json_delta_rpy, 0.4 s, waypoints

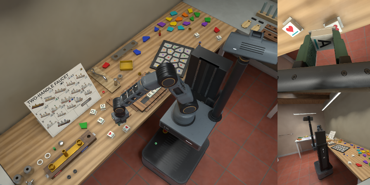R 345 -288 96, 2 0 -100, -93 36 -2, 33. Base. Camera 832 238 1419, -45 -35 -82, -60 80 -1

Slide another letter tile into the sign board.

{"arm": {"position": {"x": -120.7, "y": -16.0, "z": -0.5}, "rotation": {"roll": -0.1, "pitch": 0.8, "yaw": 26.1}, "grip": 0.23}}
